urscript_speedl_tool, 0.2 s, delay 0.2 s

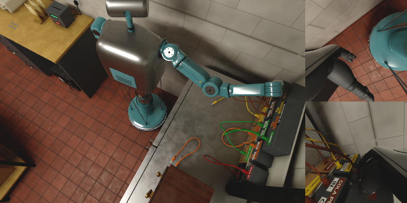R 642 952 426, 43 87 -24, 49 0 87, 3, tips 17 34 106, 18 59 109, 7 45 63. L -328 1625 927, -29 66 -69, -14 -75 -65, 96, tips 15 12 123, 21 -106 124, 4 -106 125. Base. Camera 2282, -4 92 39, 100 5 0

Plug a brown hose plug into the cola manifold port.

speedl(in_tool([-0.015, 0.001, 0.007, 0.00, 0.00, 0.00]), a=5) # right
rq_move(255) # right
set_thumb([0.000, 0.000, 0.000]) # right
set_index([0.000, 0.000, 0.000]) # right
set_middle([0.000, 0.000, 0.000]) # right
speedl(in_tool([0.000, 0.000, 0.000, 0.00, 0.00, 0.00]), a=5) # left
rq_move(0) # left
set_thumb([0.000, 0.000, 0.000]) # left
set_index([0.000, 0.000, 0.000]) # left
set_middle([0.000, 0.000, 0.000]) # left
set_base([0.000, 0.000, 0.00])
